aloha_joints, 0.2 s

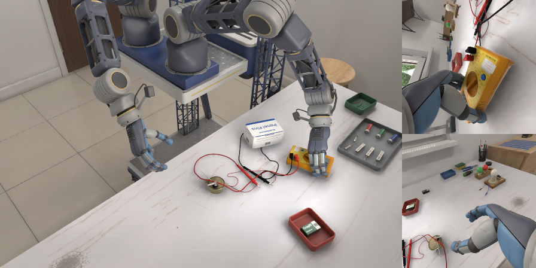R joints -31 56 29 82 28 18 6, 543 437 161, -60 46 -65, 77 53 -35, 58, tips 12 4 104, 20 75 105, 5 75 105, -9 34 55. L joints 83 62 -31 104 -69 -63 0, 154 677 25, -8 41 -91, -94 -33 -7, 66, tips 7 1 104, 18 -78 107, 5 -76 105, -10 -77 102. Torso joints 527. Camera 914 975 791, -51 -56 -66, -73 68 -1
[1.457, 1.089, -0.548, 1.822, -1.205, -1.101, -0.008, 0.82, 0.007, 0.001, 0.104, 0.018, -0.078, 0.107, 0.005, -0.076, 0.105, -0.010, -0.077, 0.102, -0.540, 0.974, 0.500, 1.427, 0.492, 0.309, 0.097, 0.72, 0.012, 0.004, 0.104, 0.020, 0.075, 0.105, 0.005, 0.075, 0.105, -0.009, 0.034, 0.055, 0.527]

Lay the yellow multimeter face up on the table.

[1.458, 1.099, -0.544, 1.817, -1.200, -1.101, -0.012, 0.64, 0.012, -0.036, 0.100, 0.017, -0.059, 0.108, 0.004, -0.067, 0.104, -0.010, -0.072, 0.102, -0.539, 0.974, 0.500, 1.427, 0.492, 0.309, 0.097, 0.73, 0.012, 0.004, 0.104, 0.020, 0.075, 0.105, 0.005, 0.075, 0.105, -0.009, 0.034, 0.056, 0.527]
